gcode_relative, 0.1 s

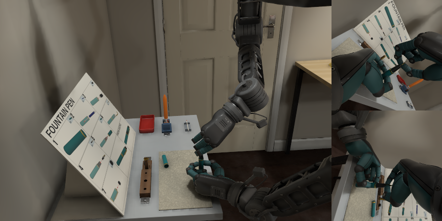R 225 -19 95, 59 -30 -75, 51 86 6, 0, tips 16 37 106, 19 51 107, 7 45 63, -10 43 56. L 216 -27 48, 16 -99 0, -99 -16 1, 3, tips 18 -34 106, 18 -58 108, 6 -45 63, -10 -43 56. Base. Camera 309 643 559, 0 -90 -44, -100 3 -6

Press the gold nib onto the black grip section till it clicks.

T1 G91 G1 X-0.3 Y0.2 Z-2.6
T2 G91 G1 X0.0 Y0.0 Z0.0 A0.0 B0.0 C0.0 S0.0
